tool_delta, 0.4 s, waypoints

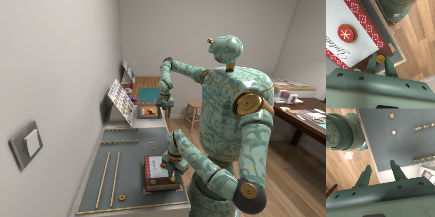R 28 491 947, -1 100 0, -99 -1 -13, 54. L 76 596 540, 1 100 0, 78 0 -63, 23. Base. Camera 1462, 2 42 91, 100 -5 0

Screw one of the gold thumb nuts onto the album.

R500501500 L497499500500499611477 B500500500
